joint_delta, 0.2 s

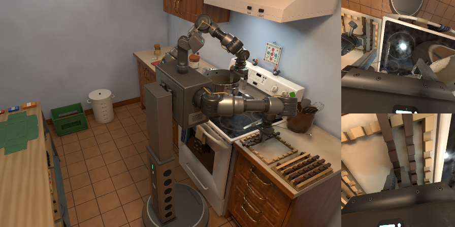R joints 91 34 -118 98 -63 -3 154, 511 -276 950, 0 0 -100, 2 100 0, 15. L joints 142 -8 -125 96 -39 47 -160, 457 -30 1271, 0 0 -100, 0 100 0, 110. Torso joints 866. Base. Camera -607 -1103 2000, 39 74 -55, 88 -47 -1

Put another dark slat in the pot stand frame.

R486496499489509492494485 B500500500
